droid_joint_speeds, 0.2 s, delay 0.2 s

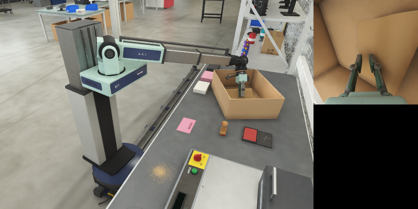R joints -48 79 212 203 -34 -89 17, 699 531 829, 33 -48 -82, -46 67 -58, 20. Torso joints 689. Base. Camera 922 -802 1558, -47 69 -55, 83 56 -1

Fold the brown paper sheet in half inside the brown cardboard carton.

[0.13, 0.06, -0.020, -0.019, 0.53, 0.18, -0.17, 0.86, 0.000, 0.000, 0.000, 0.00]
